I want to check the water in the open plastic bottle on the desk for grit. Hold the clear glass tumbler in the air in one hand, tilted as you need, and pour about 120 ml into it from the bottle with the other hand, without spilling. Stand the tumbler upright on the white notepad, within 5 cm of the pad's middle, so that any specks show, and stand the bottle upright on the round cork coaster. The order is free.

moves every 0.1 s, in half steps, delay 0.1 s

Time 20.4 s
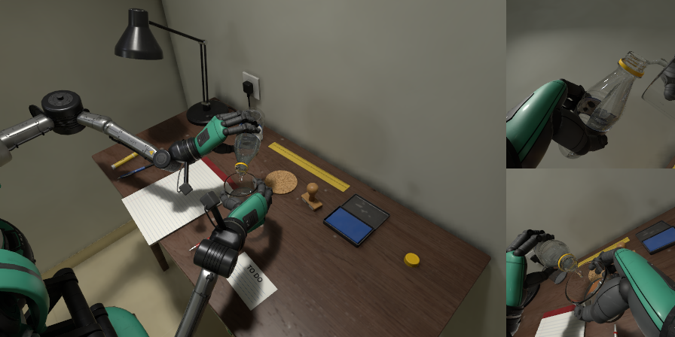C542 R485633380467532589594499535068t515508625i520591626m504592625r487592621l472591608e437659265 L492619412589530534463592514051t518489625i521424625m504421625r488422621l472412610e365606436

L499518502480500503500
L499524502471500506500e498512499
L497522500466500505500e498510499
L498514499479500502500
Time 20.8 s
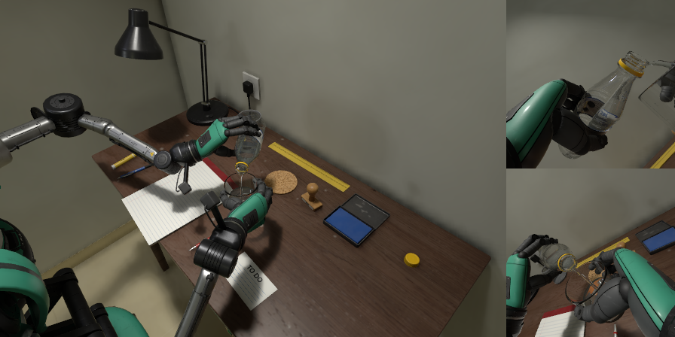C542 R485633380467532589594499535068t515508625i520591626m504592625r487592621l472591608e437659265 L492623412588538528460592499051t518489625i521424625m504421625r488422621l472412610e365608436

L498504499
hold
L498496499500500500500
hold
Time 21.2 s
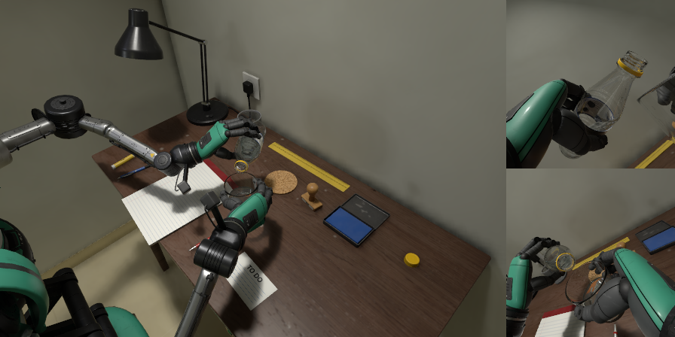C542 R485633380467532589594500535068t515508625i520591626m504592625r487592621l472591608e436658265 L492625412588540526460591493051t518489625i521424625m504421625r488422621l472412610e365610436

hold
hold
hold
L497498500
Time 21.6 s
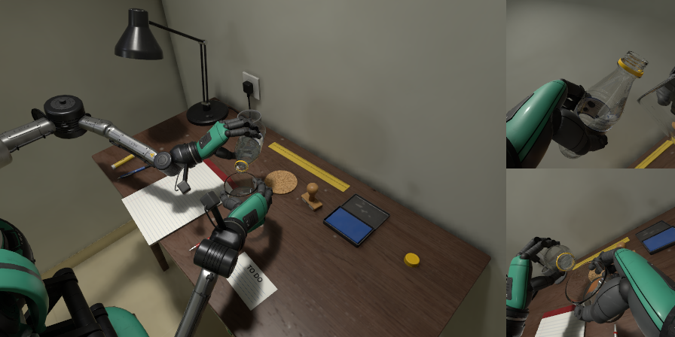C542 R485633380467532589594500535068t515508625i520591626m504592625r487592621l472591608e436658265 L492625412588540525460591493051t518489625i521424625m504421625r488422621l472412610e365610436

hold
hold
hold
hold
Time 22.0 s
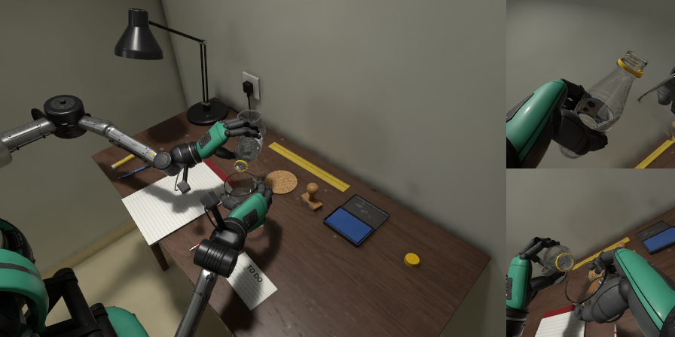C542 R485633380467532589594500535068t515508625i520591626m504592625r487592621l472591608e436658265 L491625412588540525460591493051t518489625i521424625m504421625r488422621l472412610e365610436

Ri501482501
hold
hold
hold
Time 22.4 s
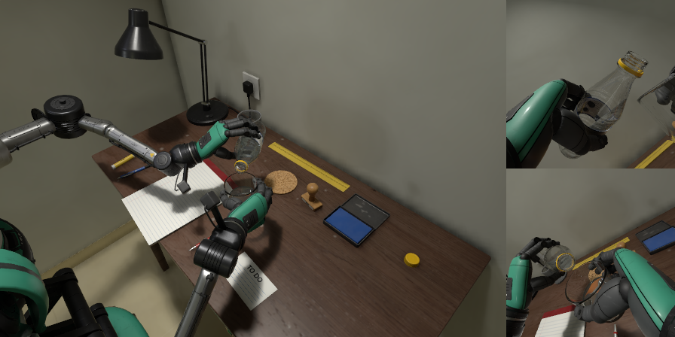C542 R485633380467532589594500535068t515508625i521591626m504592625r487592621l472591608e436658265 L491625412588540525460591493051t518489625i521424625m504421625r488422621l472412610e365610436

hold
hold
hold
hold
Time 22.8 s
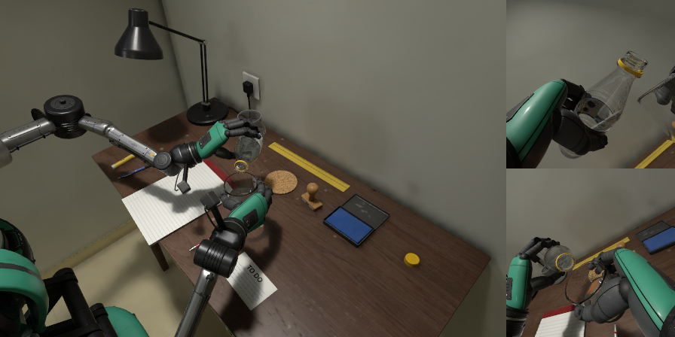C542 R485633380467532589594500535068t515508625i521591626m504592625r487592621l472591608e436658265 L491625412588540525460591493051t518489625i521424625m504421625r488422621l472412610e365610436

hold
hold
hold
hold
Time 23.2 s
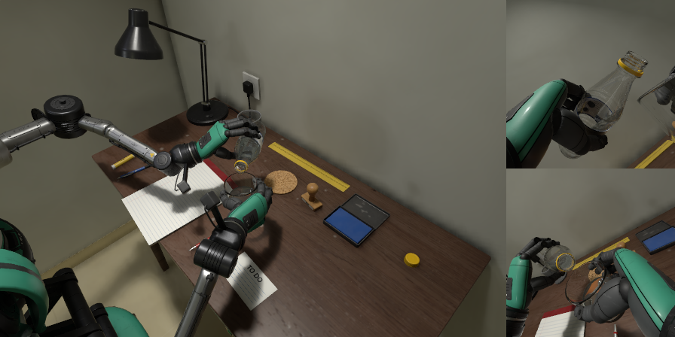C542 R485633380467532589594500535068t515508625i521591626m504592625r487592621l472591608e436658265 L491625412588540525460591493051t518489625i521424625m504421625r488422621l472412610e365610436

hold
L499500504494500501500
L500502510489500502500
L501506516482500504500
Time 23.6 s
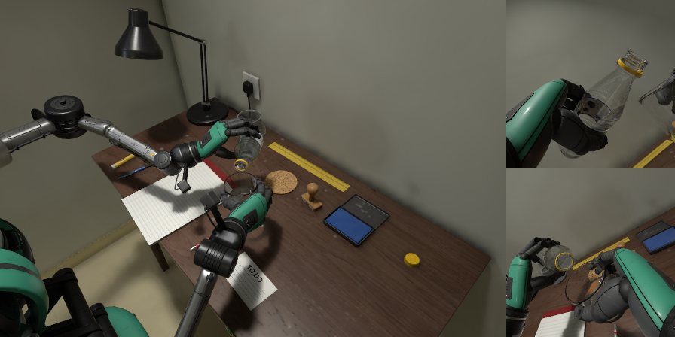C542 R485633380467532589594500535068t515508625i521591626m504592625r487592621l472591608e436658265 L492625413588541524460591491051t518489625i521424625m504421625r488422621l472412610e365610436

L503508520475500504500
L505510524470500503500
R497498500499500502500 L505510526466500505500e495502504
R488500503 L508504523464500505500e499498502
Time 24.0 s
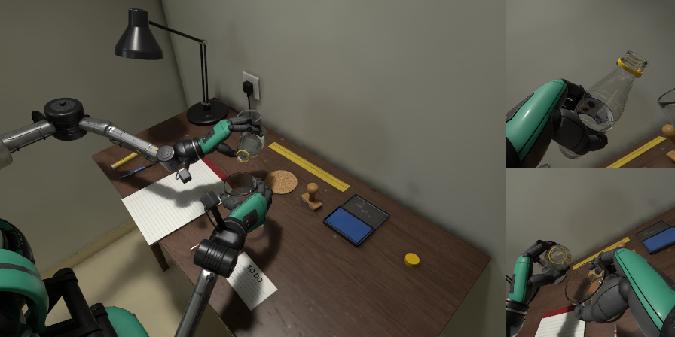C542 R485633380467532589594500535068t515508625i521591626m504592625r487592621l472591608e436658265 L493628417586548515457586473051t518489625i521424625m504421625r488422621l472412610e363612436

R477500508 L510500520464500505500e500496500
R462504514 L514494515465500507500e504494498
R448506519500498500500 L516488515465500507500e508490496
R442506524 L518486509465502507500e511486496
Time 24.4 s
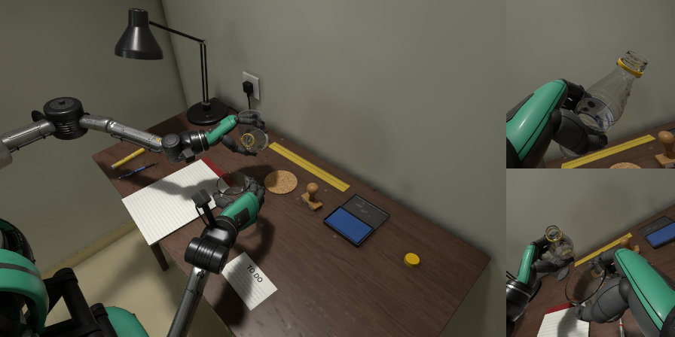C542 R479635383467533588594501535068t515508625i521591626m504592625r487592621l472591608e435660266 L496628421584555501453573451051t518489625i521424625m504421625r488422621l472412610e364611436

R442502527500498500500 L518484506465502507500e512484494
R440502530500496500500 L518488506465502507500e512484494
R441498533 L518488506465502507500e513484492
R441496536500496500500t504529497r500497500 L519492502465502507500e514484491
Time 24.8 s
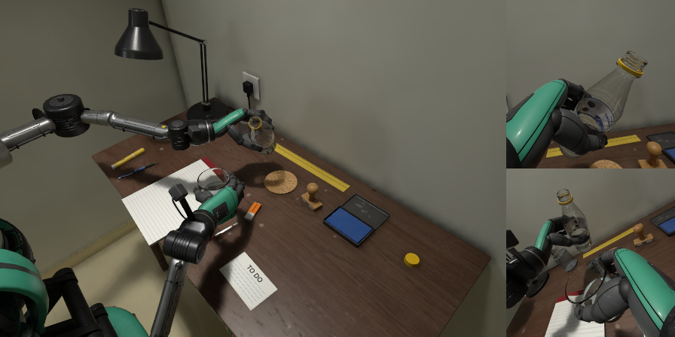C542 R466636389465533588593501537068t515508625i521591626m504592625r487592621l472591608e431664270 L500626422581557484449555434051t518489625i521424625m504421625r488422621l472412610e366608435

R441494536500496500500 L519494502465502507500e516482489
R441494536500496500500 L519500502464504508500e516484489
R443494537500496500500 L517500500464504508500e516482489
R443496540500496500500 L516506499465504507500e517482488
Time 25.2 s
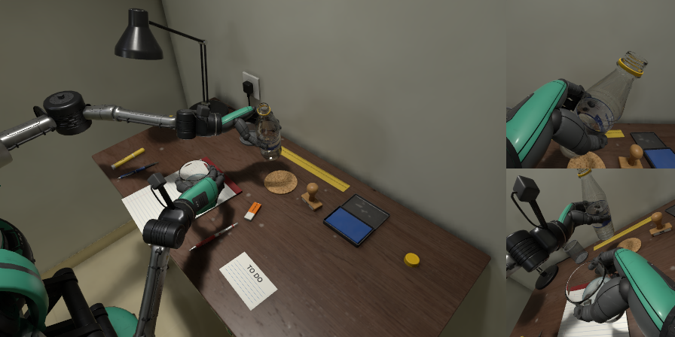C542 R453635397463533587592501539068t516508625i521591626m504592625r487592621l472591608e427668277 L504626421577554467444532424051t518489625i521424625m504421625r488422621l472412610e370605433

R442496541500494500500 L517510498465506507500
R439504545501492498500 L520520497465508507500
R442518544500492500500 L522532494469508504500
R455536537500492500500 L518550496483508502500
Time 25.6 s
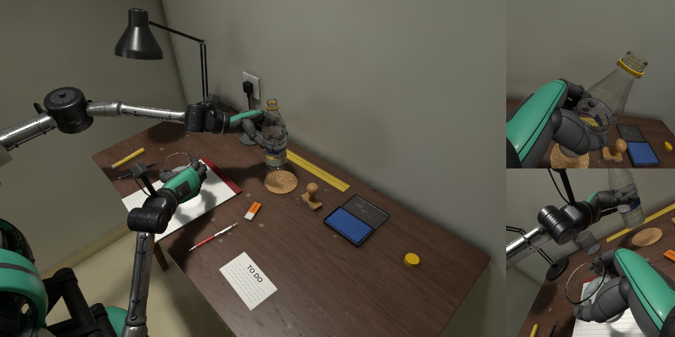C542 R441637407459533585590501543068t516508625i521591626m504592625r487592621l472591608e424670286 L509630420572547449439509421051t518489625i521424625m504421625r488422621l472412610e374601429

R468548526500494500500 L514562495494506501500
R480550513500496500500 L508558496
R492538504 L502544497
R497524500 L499526502
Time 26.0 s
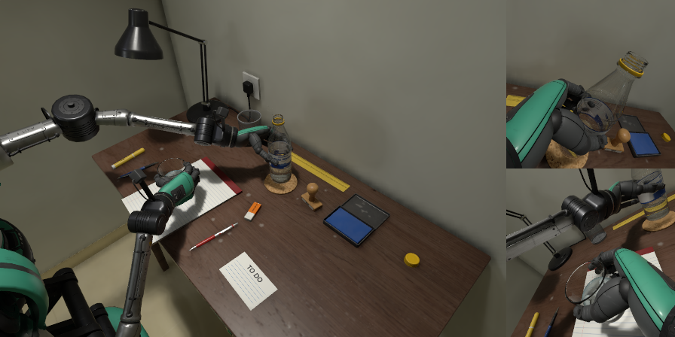C542 R435647412455533583588501547068t516508625i521591626m504592625r487592621l472591608e419672287 L511642419570545444436504423051t517489625i521424625m504421625r488422621l472412610e379604424

R498516499 L498518499
R498510499 L498510499
L498504499
R498500499
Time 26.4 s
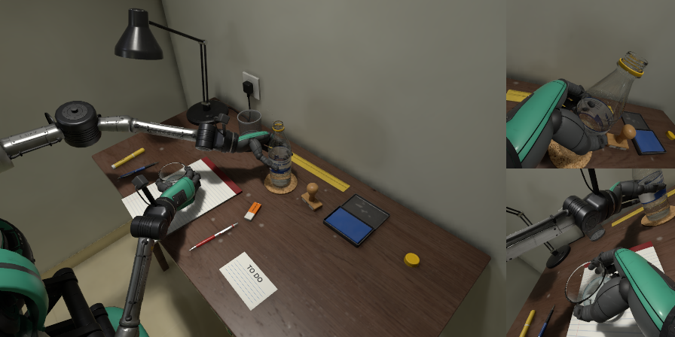C542 R434650412455532583588501547068t516508625i521591626m504592625r487592621l472591608e417673286 L511646419570545444436504423051t517489625i521424625m504421625r488422621l472412610e379608423

Rt502529496i499482500
L500500500
hold
hold
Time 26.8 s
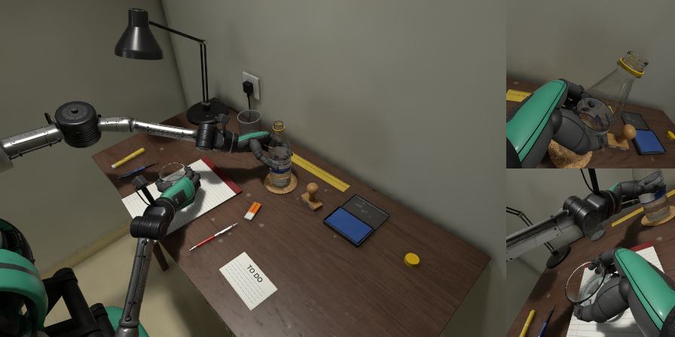C542 R434650412456532583588500547068t515508625i521591626m504592625r487592621l472591608e417672285 L511646419570545444436504423051t518489625i521424625m504421625r488422621l472412610e379609423

R500500500t501522498i500487500m500495499 L498500499500502500500t500471495i499515497m500509498r500503500
Rt500507500i500496500m500498500r500499500 Lt500490499i500505499m500503499r500501500
Rt500499500i500501500m500501500r500501500 Lt500501500i500499500m500499500r500499500
Rt500499500m500501500r500502500l500502500 Lt500501500i500499500m500499500r500499500
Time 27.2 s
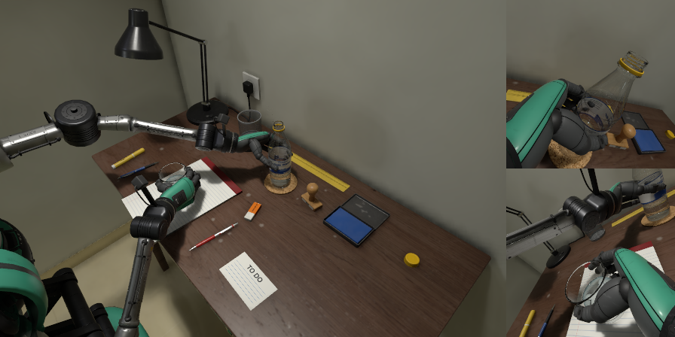C542 R434650412456533583588500547070t515507625i521591626m504592625r487592621l472591608e417672285 L511646419570545444436504424053t518490625i521423625m504421625r488422622l472412610e380607423

Rt500499500i500502500m500502500r500502500 Lt499501500i500499500m500498500r500498500l500498499
Rt500499500i500502500m500503500r500503500l500503499 Lt499501500i500498500m500498500r500497500l500497499
Rt500498500i500503500m500503500r500503500l500503499 L500498500t499504500i500494500m500495500r500494500l500493498
Rt500498500m500501500 Lt498506500i500490500m500492500r500492500
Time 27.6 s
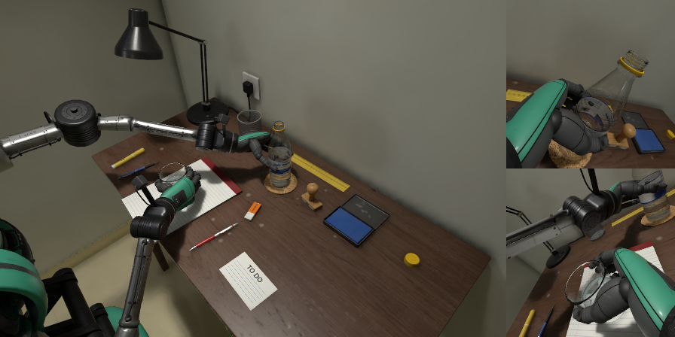C542 R434650412455533583588501547075t515505625i521594626m504595625r487595621l472593608e417673285 L511647419570545444436504424058t518492625i521420625m504418626r488419622l473412610e380607423

Ri500500501 Lt498503500m500494500r500494500l500493497
Rt500496500i500499500l500503499 Lt498500500i500496500m500498500
Rt500494500i500501500m500502500r500502500l500504498 Lt499502500i500496500m500497500r500495500l500496498
Rt500491499i500505499m500505500r500505500l500505498 Lt499503500i500496500m500496500r500495500
